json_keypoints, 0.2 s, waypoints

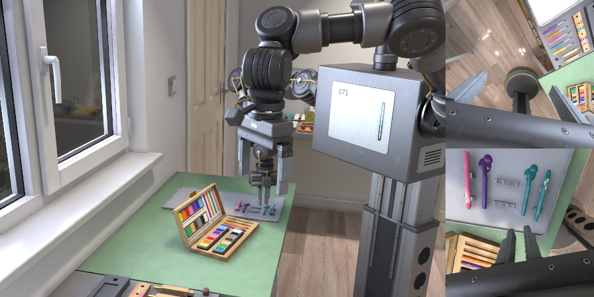R 115 -431 70, 0 0 -100, -92 38 0, 16. L 598 178 457, 0 0 -100, 0 -100 0, 110. Base. Camera 1090 809 756, -51 -81 -29, -85 53 2
{"right": {"points": [114.9, -431.1, 190.1, 131.5, -437.7, 70.1, 98.6, -424.2, 70.1]}, "left": {"points": [598.3, 177.6, 577.3, 598.2, 112.6, 457.3, 598.2, 242.6, 457.3]}, "base": [0.0, 0.0, 0.000]}

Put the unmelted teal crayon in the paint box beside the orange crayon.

{"right": {"points": [89.6, -437.9, 188.9, 104.9, -447.0, 68.9, 74.6, -428.5, 68.9]}, "left": {"points": [598.3, 177.5, 577.3, 598.3, 112.5, 457.3, 598.3, 242.5, 457.2]}, "base": [0.0, -0.1, 0.000]}
